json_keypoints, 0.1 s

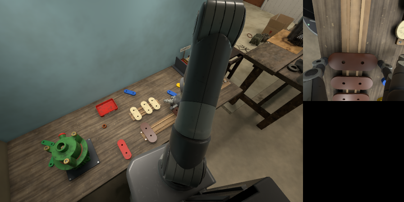R 381 -233 28, 1 1 -100, 98 18 1, 148, tips 0 -87 176, 30 125 157, 0 84 178, -30 121 160. Base. Head -23 55. Camera 7 128 852, 53 -22 -82, -39 -92 0
{"arm": {"points": [379.0, -233.9, 148.2, 298.1, -247.9, 27.0, 463.3, -218.4, 29.5], "thumb": [0.0, -87.1, 176.2], "index": [30.3, 124.6, 157.1], "middle": [0.0, 84.1, 178.2], "ring": [-30.3, 121.1, 160.2]}, "base": [0.0, 0.0, 0.000], "head": [-0.399, 0.958]}

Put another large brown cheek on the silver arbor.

{"arm": {"points": [379.0, -233.9, 148.3, 302.1, -247.2, 27.1, 459.4, -219.1, 29.5], "thumb": [0.0, -84.2, 176.2], "index": [30.3, 125.2, 156.7], "middle": [0.0, 78.9, 178.2], "ring": [-30.3, 124.2, 157.3]}}
